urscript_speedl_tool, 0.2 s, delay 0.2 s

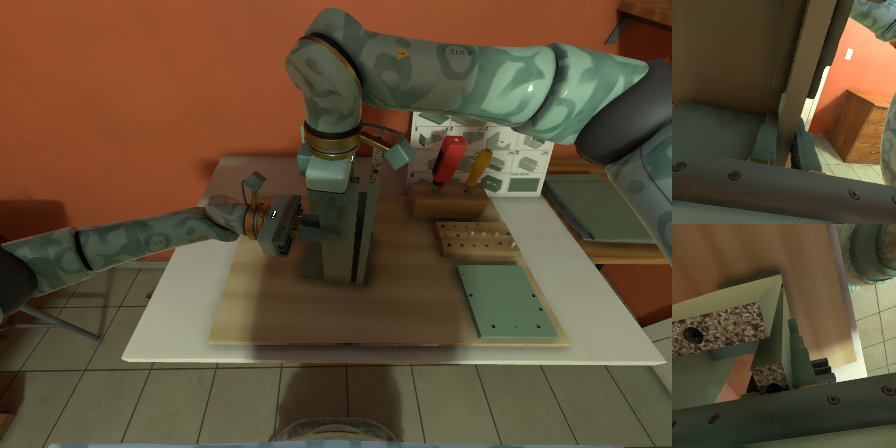R -3 301 282, 0 100 1, -17 1 -99, 15. L -2 350 282, 99 -3 -16, -16 1 -99, 15. Base. Head 0 50. Camera 557, 0 76 65, 100 0 0

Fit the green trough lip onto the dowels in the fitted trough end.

speedl(in_tool([0.001, 0.002, -0.038, 0.01, -0.01, -0.02]), a=5) # right
rq_move(181) # right
speedl(in_tool([0.048, 0.002, -0.003, -0.04, 0.04, 0.05]), a=5) # left
rq_move(182) # left
set_base([0.000, 0.000, 0.00])
set_head([0.00, 0.00])
